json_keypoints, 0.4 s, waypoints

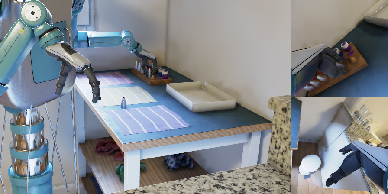R 401 -250 214, 0 0 -100, 100 0 0, 96, tips 15 -12 123, 21 106 124, 4 106 125. L 224 672 41, 6 8 -100, -60 -79 -10, 17, tips 15 -29 124, 21 -61 125, 4 -60 125. Base. Camera 928 -1029 508, -37 88 -31, 92 40 2
{"right": {"points": [401.1, -249.6, 334.5, 343.1, -249.6, 214.5, 459.1, -249.6, 214.5], "thumb": [15.0, -12.0, 123.1], "index": [21.2, 105.6, 124.3], "middle": [4.0, 106.3, 125.3]}, "left": {"points": [216.5, 662.3, 160.2, 212.8, 657.0, 39.0, 235.1, 686.1, 42.6], "thumb": [15.4, -28.8, 124.0], "index": [20.8, -61.0, 125.4], "middle": [3.8, -60.3, 125.4]}, "base": [0.0, 0.0, 0.000]}

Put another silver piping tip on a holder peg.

{"left": {"points": [216.3, 662.2, 160.5, 212.0, 656.1, 39.1, 235.5, 686.8, 43.0], "thumb": [15.3, -27.4, 124.0], "index": [21.0, -62.5, 125.4], "middle": [4.1, -61.5, 125.5]}}
